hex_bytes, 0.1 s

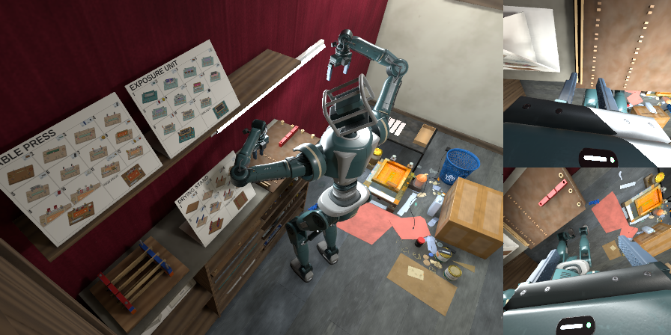R 455 932 1520, 0 100 0, 84 0 54, 110. L 21 1238 1212, -1 100 -1, 74 1 68, 36. Base. Camera 1430, -1 74 67, 100 1 0

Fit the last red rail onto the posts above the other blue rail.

80080080080080080000087D934842801801922AB9800800800
